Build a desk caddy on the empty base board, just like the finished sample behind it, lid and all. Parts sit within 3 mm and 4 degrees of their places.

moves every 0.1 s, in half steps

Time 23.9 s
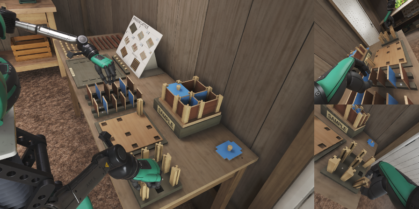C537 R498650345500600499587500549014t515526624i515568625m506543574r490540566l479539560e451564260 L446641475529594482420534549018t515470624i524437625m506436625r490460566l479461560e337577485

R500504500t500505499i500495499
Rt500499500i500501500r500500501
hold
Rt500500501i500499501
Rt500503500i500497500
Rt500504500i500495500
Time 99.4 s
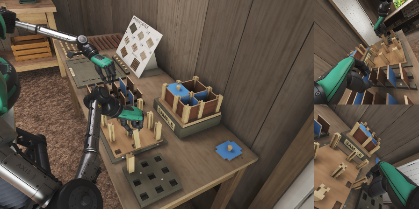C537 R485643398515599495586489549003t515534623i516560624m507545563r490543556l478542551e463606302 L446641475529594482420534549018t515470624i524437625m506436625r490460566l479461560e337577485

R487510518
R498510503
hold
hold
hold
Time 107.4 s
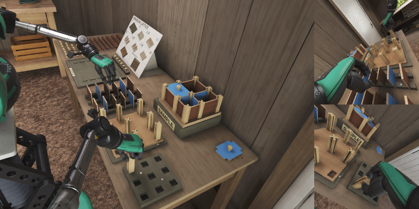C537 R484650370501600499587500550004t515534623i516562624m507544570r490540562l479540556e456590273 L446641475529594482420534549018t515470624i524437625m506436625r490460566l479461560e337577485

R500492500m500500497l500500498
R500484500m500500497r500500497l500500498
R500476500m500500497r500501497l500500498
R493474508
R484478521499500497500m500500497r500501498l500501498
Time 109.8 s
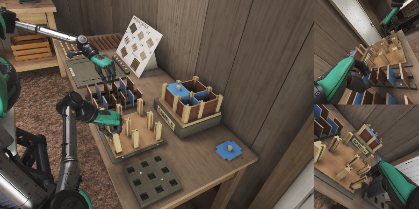C537 R467646391518598495585487551004t515534623i516562624m507545563r490542556l478542551e457610297 L446641475529594482420534549018t515470624i524437625m506436625r490460566l479461560e337577485

R494506499
R497508498
R500508500
R500508500
R499506502
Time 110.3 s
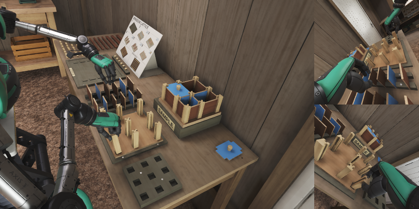C537 R466648391519598496584486553004t515534623i516562624m507545563r490542556l478542551e456610296 L446641475529594482420534549018t515470624i524437625m506436625r490460566l479461560e337577485

R495504501
R493502500
R497502501502500501500
R504504500503500506500
R511504497503500511500e509486489
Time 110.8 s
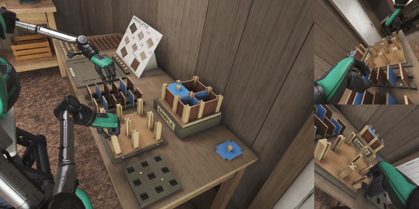C537 R466649391517598497584487553004t515534623i516562624m507545563r490542556l478542551e456611296 L446641475529594482420534549018t515470624i524437625m506436625r490460566l479461560e337577485

R512504495502500513500
R512504495502500513500
R511506497505500512500
R512506495505500512500
R509506496503500511500
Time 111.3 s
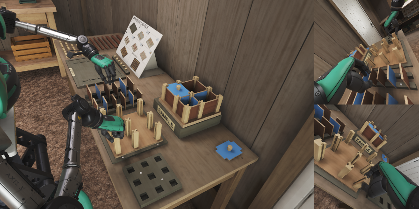C537 R468650391507600500585494552004t515534623i516562624m507545563r490542556l478542551e457607292 L446641475529594482420534549018t515470624i524437625m506436625r490460566l479461560e337577485

R505504499
hold
hold
hold
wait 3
Rt504525490i504475489r500501500
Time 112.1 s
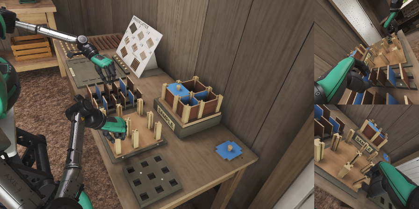C537 R469651390504600501585496552004t515534623i516562624m507545563r490542556l478542551e457607292 L446641475529594482420534549018t515470624i524437625m506436625r490460566l479461560e337577485

Rt501506498i501494498r500501500
Rt500499500i500501500r500499500
Rt500499500i500501500r500499500
Rt500499500i500501500
Rt500498500i500501500
Rt500492500i500506500m500499503r500499502l500499501
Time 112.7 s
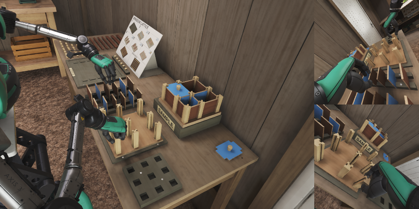C537 R469651390504600501585496552009t515531623i516565625m507545563r490542556l478542551e457607292 L446641475529594482420534549018t515470624i524437625m506436625r490460566l479461560e337577485

Rt500491500i500508500m500499506r500499506l501497503
Rt500494501i499506501m500500506l500499504
Ri499501501m500500506l501499503
Ri499498500m500500505r500500502
Rm500500504r500500502l500500503
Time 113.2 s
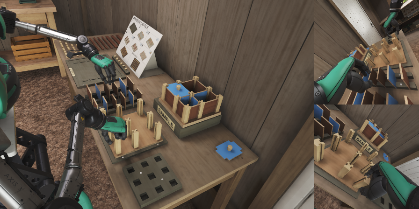C537 R469651390504600501585496552020t515523624i515572626m507544571r490541562l478540555e457607292 L446641475529594482420534549018t515470624i524437625m506436625r490460566l479461560e337577485

Rr500500502
Rm499500502r500500502l500500503
Rr500500502
R500498500 L504500500502496501500
R500490500l501500501 L520500502503484506500
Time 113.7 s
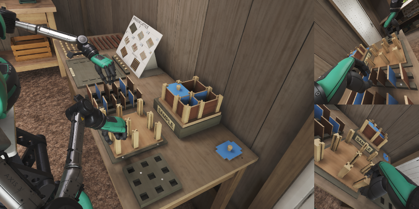C537 R469651390504600500585496552019t515523625i515571625m506543574r490541565l478539559e457607292 L447641475529594483419534548018t515470624i524437625m506436625r490460566l479461560e337577485

R500480500 L533500503504472509500
R500466500 L544502504504466509500
R505462496501496498500 L546506504506466510500
R522472485503482495500 L546506504505466512500
R539486472507468492500 L545506505503464511500
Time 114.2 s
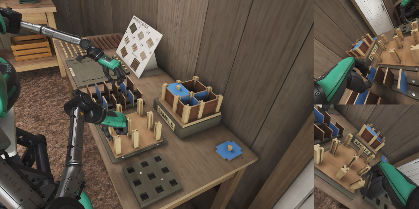C537 R471644389506600502582494557019t515523625i515571625m506543574r490541566l479539559e459603289 L457642477523597494406524525018t515470624i524437625m506436625r490460566l479461560e343578486

R548496465507462492500 L545506505503462511500
R548500465508460493500 L545508505503464511500
R549502466511460493500 L546508508503464511500
R550502464511462493500 L547508511500464512500
R550502464510462494500 L548508509500462512500
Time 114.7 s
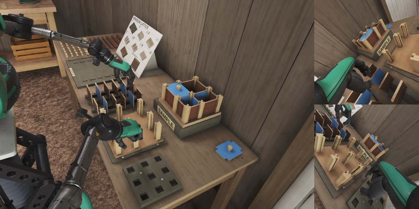C537 R483643381511599512558484580019t515523625i515571625m506543574r490541566l479539559e458585271 L468644479514599501401514495018t515470624i524437625m506436625r490460566l479461560e355584486

R548502465510462494500 L546508508500464512500
R547502467512464495500 L543508506498466511500
R544502468511466497500 L538506506498468508500
R538500474508472498500 L532506505498474508500
R533500479508476498500 L525504505499480506500
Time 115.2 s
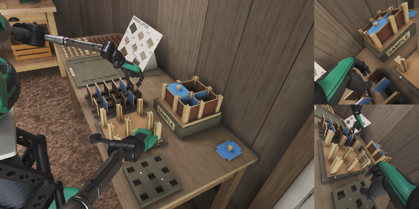C537 R495644373509597523530475592019t515523625i515571625m506543574r490541566l479539559e457573266 L479647480505600502406505466018t515470624i524437625m506436625r490460566l479461560e369591482

R529502482506478497500 L521504503500484504500
R531502478505478499500 L520504502500484504500
R535502476507474500500 L519506504499484506500
R537500475510470499500e499528506 L517508503497486505500
R533502479512474500500 L511512502e516498496
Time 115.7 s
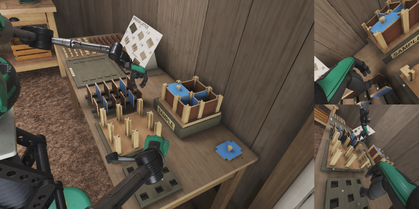C537 R504644367505595531509468594019t515523625i515571625m506543574r490541566l479539559e457574266 L484648481500600501412500453018t515470624i524437625m506436625r490460566l479461560e377593478

R522504485509480501500 L504512500
R511506493504488500500
R502510497
R500508500
hold
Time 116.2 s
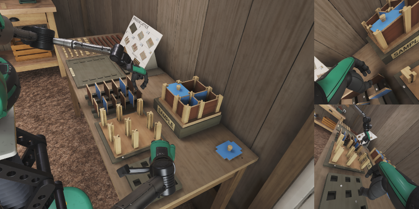C537 R507646365501594535500465594019t515523625i515571625m506543574r490541566l479539559e458578268 L484650481500600500412500453018t515470624i524437625m506436625r490460566l479461560e378592478

R500500500
hold
hold
L499512497502498501500
L500524496
L500530496
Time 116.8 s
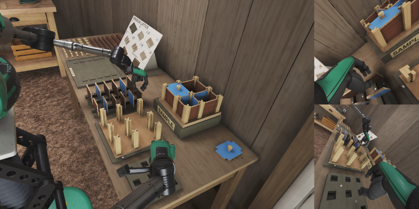C537 R507646365501594535501465594019t515523625i515571625m506543574r490541566l479539559e458578268 L484653481499600501412500452018t515470624i524437625m506436625r490460566l479461560e379593477

L500526500
L500518500
L500510500
L500504500
hold
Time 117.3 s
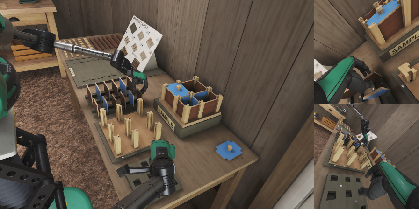C537 R507646365501594535501465594019t515523625i515571625m506543574r490541566l479539559e458578268 L484657481499600501412500452018t515470624i524437625m506436625r490460566l479461560e379595476

hold
Lt500495500i500505500m500505500
hold
Lt500495500i500505500m500505500
Lt500495500i500505500m500505500
Lt500496500i500505500m500505500
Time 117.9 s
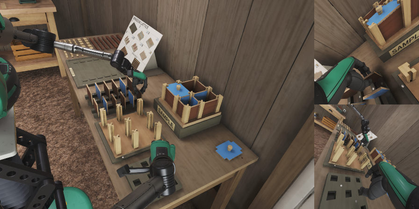C537 R507646365501594535501465594019t515523625i515571625m506543574r490541566l479539559e458578268 L484656481499600501412500452007t515464624i524443625m506443626r490460566l479461560e379595476

Lt500496500i500505500m500506500
Lt500498499i500501499m500501499
Lt500492498i499503499m500502498r500500499l500500499
Lt501487495i498504498m500504497r500500497l500500497
Lt501485494i498507497m500507496l501500497
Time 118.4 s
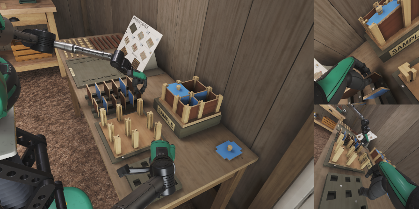C537 R507646365501594535501465594019t515523625i515571625m506543574r490541566l479539559e458578268 L484656481499600501412500452002t515462624i524445626m506445625r490460565l479461559e379595476

L498496499r500500497
L498490499t501486495i499508497r500500497l501499497
L500482500m499507497
L500470500r500500497l500500498
L499460497501500498500r500499497l500500498
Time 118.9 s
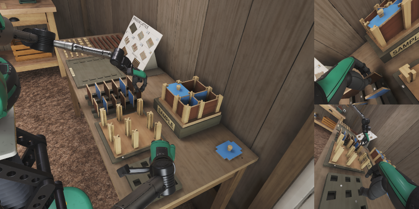C537 R507646366501594535501465594019t515523625i515571625m506543574r490541566l479539559e458578268 L484653481499600501412500452001t515462624i524445625m506445625r490460560l479460554e379594477

L500452493504500493500
L502446480509500489500
L503438463511500485500t502486495r500499498l500499498
L508438438512500484500
L512448419514502480500e507504495
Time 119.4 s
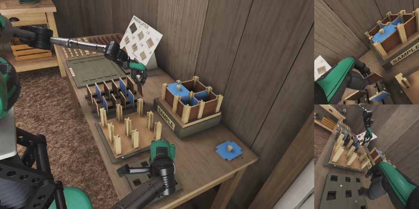C537 R507646366501594535501465594019t515523625i515571625m506543574r490541566l479539559e458578268 L485639473510599508413513452001t515462624i524446625m506445625r490459557l478459552e376592479

L514462404514502480500r500499499l500499499e517514487
L515474398514502480500e526522478
L517482394514500480500e534530469
L519486395515500478500e538532462
L517488394515502478500e541532457
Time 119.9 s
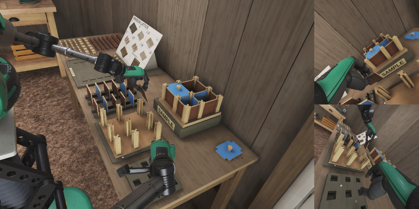C537 R507646366501594535501465594019t515523625i515571625m506543574r490541566l479539559e458578268 L490632448528594521417534456001t515462624i524446625m506445625r490458556l478458551e383598472

L516490396515502478500e543530453
L516490396514502480500e543528449
L516492401514502480500e545526445
L515500414513500482500e538522446
L511514433509500484500e529520454
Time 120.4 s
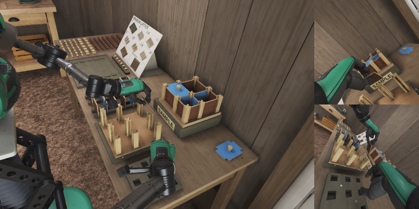C537 R507646365501594535501465594019t515523625i515571625m506543574r490541566l479539559e458578268 L495630422545584531424554463001t515462624i524446625m506445625r490458556l478458551e394605459

L507518456506500490500
L502520480
L500512496
hold
hold
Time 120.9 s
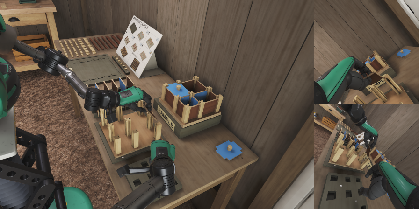C537 R507646366501594535501465594019t515523625i515571625m506543574r490541566l479539559e458578268 L496633416548581533427558465001t515462624i524446625m506445625r490458556l478458551e396608455

hold
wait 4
L500504500502500497500
L502508497503500495500
L502510497
L502506497503500499500
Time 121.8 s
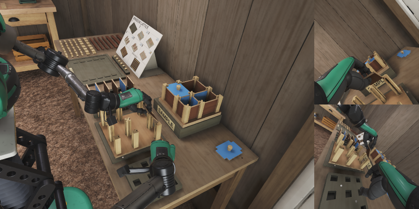C537 R507646365501594535501465594019t515523625i515571625m506543574r490541566l479539559e458578268 L496634416550579534428560466001t515462624i524446625m506445625r490458556l478458551e396608454

L502504497
L501504494
L498504499496502500500
L496502502492504498500
L496502507491502495500
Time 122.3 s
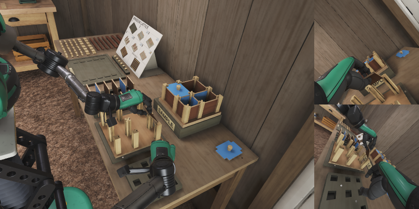C537 R507646365501594535501465594019t515523625i515571625m506543574r490541566l479539559e458578268 L496636415551580532428560465001t515462624i524446625m506445625r490458556l478458551e395609454

L496502507491500495500
L497502505492498498500
L501498503494498503500
L505494503493500512500
L510490506491500520500
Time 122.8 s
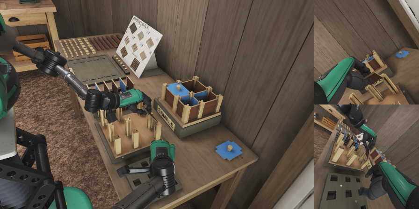C537 R507646365501594535501465594019t515523625i515571625m506543574r490541566l479539559e458578268 L496636416549583527427556461001t515462624i524446625m506445625r490458556l478458551e394609455

L516488512487500527500
L520488514482500531500e528476500
L523488513481500533500e533472498
L524490514482500536500
L526494515482500536500
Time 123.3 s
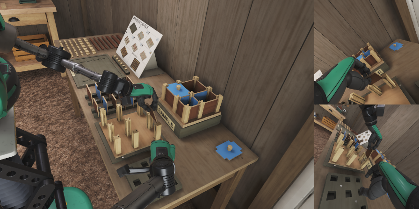C537 R507646365501594535501465594019t515523625i515571625m506543574r490541566l479539559e458578268 L500634419524596515416528454001t515462624i524446625m506445625r490458556l478458551e401603454

L525496512481500533500
L522504510483500529500
L516510509487500523500
L508508507493500512500
hold
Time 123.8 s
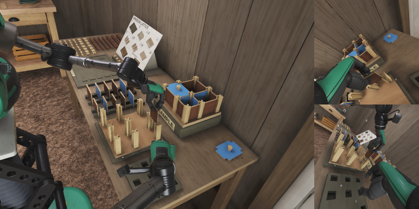C537 R507646365501594535501465594019t515523625i515571625m506543574r490541566l479539559e458578268 L504635421501600502412502452001t515462624i524446625m506445625r490458556l478458551e408599450

hold
L500500500
hold
hold
hold
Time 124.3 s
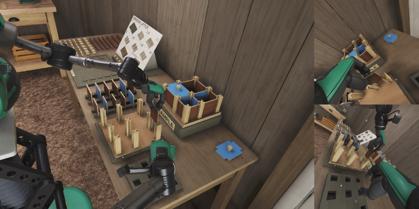C537 R507646365501594535501465594019t515523625i515571625m506543574r490541566l479539559e458578268 L505635421502600502412502452001t515462624i524446625m506445625r490458556l478458551e408599450

L500514500499498502500
L502532501
L502554501497498501500
L500564500
L498564499
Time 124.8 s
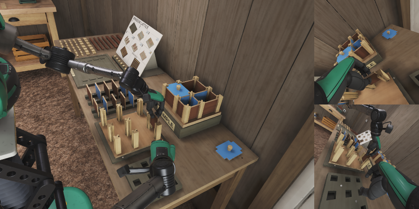C537 R507646365501594535501465594019t515523625i515571625m506543574r490541566l479539559e458578268 L505647422501600501413501451001t515462624i524446625m506445625r490458556l478458551e406602448

L498552499e495510493
L500536500e498504496
L500520500t502489496i498506498m500505498r500499500
L500510500t501496499i499502499m500502499
Lt500501500i500499500m500499500r500501500
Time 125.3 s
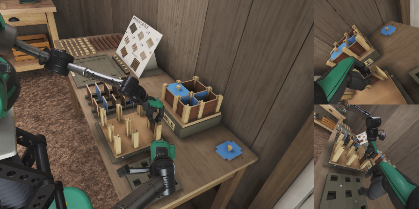C537 R507646365501594535501465594019t515523625i515571625m506543574r490541566l479539559e458578268 L505654422501600501413501451003t516462624i524445625m506445625r490457556l478458551e405604447

Lt500501500r500501500
Lt500502500i500498500m500498500
Lt500502500i500498500m500497500
Lt500506500i500494500m500494500r500500501l500501501
Lt500505500i500494500m500494500r500502503
Lr500501506l500501504
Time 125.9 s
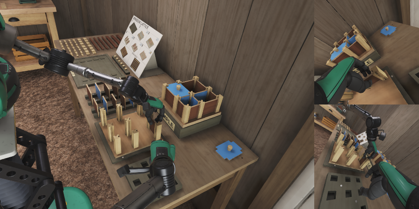C537 R507646365501594535501465594019t515523625i515571625m506543574r490541566l479539559e458578268 L505654422501600501413501451016t515469624i524438625m506438625r491460558l478459552e405604447

Lr500501504l501502505
Lr500500503l501501505
L498492499r500500502
L498482499l500500503
L500462500r500500502
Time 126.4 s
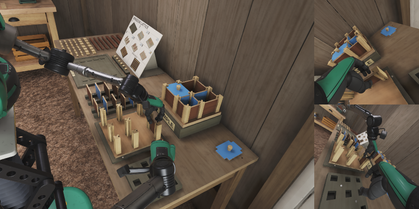C537 R507646365501594535501465594019t515523625i515571625m506543574r490541566l479539559e458578268 L505651422501600501413501451018t515469624i524437625m506437625r491460563l478461558e405603447

L498448503r500500502
L488448521r500500502
L476460542r500500502
L462478566
L453490582e448498562
